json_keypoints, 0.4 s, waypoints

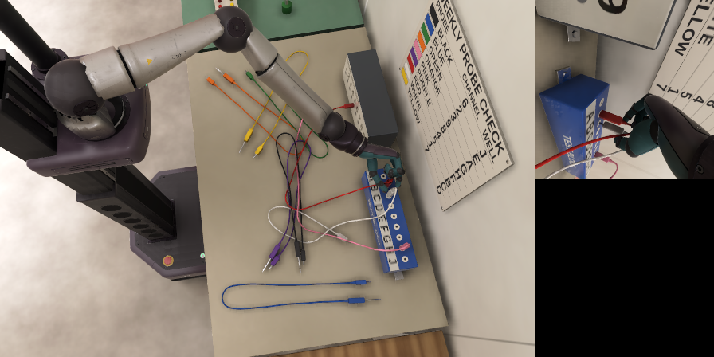R 749 -196 118, 19 -88 -43, 98 21 -1, 12, tips 16 27 124, 15 65 125, 6 43 76, -10 40 66, -22 40 58. Base. Camera 422 -491 1168, 0 33 -94, 99 -14 -5
{"arm": {"points": [726.5, -89.7, 168.9, 733.4, -199.1, 117.6, 764.7, -192.3, 117.4], "thumb": [15.9, 27.3, 124.2], "index": [15.5, 65.3, 124.8], "middle": [5.8, 43.4, 75.9], "ring": [-9.8, 39.9, 65.6], "little": [-21.6, 39.6, 58.4]}, "base": [0.0, 0.0, 0.000]}

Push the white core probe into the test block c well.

{"arm": {"points": [743.2, -80.5, 199.3, 734.8, -181.1, 132.6, 764.9, -178.4, 131.6], "thumb": [14.9, 29.3, 124.2], "index": [15.4, 65.1, 125.7], "middle": [6.0, 43.3, 75.9], "ring": [-9.9, 40.1, 65.7], "little": [-21.4, 39.7, 58.6]}}
